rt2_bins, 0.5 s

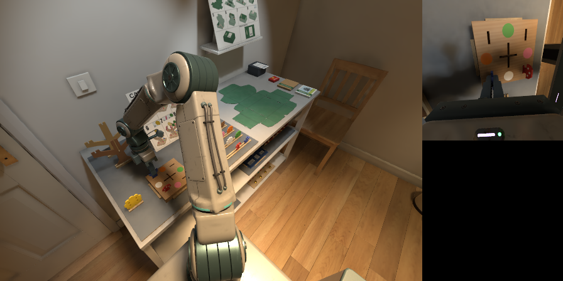R 474 -47 64, -25 0 -97, -97 -1 25, 3. Base. Camera -18 93 685, 51 -50 -70, -70 -72 0

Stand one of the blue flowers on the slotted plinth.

0 125 128 126 129 102 128 254 128 128 128
